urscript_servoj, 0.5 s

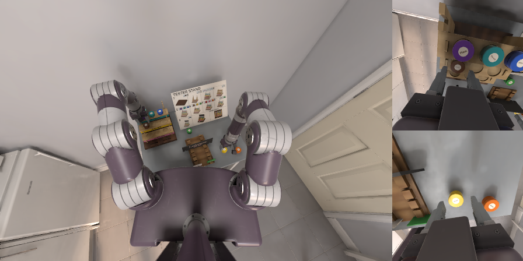R joints 4 45 48 86 9 0 -33, 369 -209 56, 0 0 -100, 34 -94 0, 62. L joints 21 54 17 72 0 36 -1, 510 359 170, 0 0 -100, 34 -94 0, 49. Torso joints 858. Base. Head 0 60. Camera 10 1 917, 50 0 -87, 0 -100 0
servoj([0.0670, 0.7877, 0.8342, 1.5094, 0.1622, 0.0038, -0.5757]) # right
rq_move(86) # right
servoj([0.3612, 0.9431, 0.3035, 1.2589, -0.0070, 0.6337, -0.0120]) # left
rq_move(121) # left
set_torso([0.858])
set_base([0.000, 0.000, 0.0000])
set_head([0.0008, 1.0465])

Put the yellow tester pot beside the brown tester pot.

servoj([0.0569, 0.8339, 0.9374, 1.3614, 0.1606, 0.0024, -0.5640]) # right
set_base([0.000, 0.000, -0.0002])
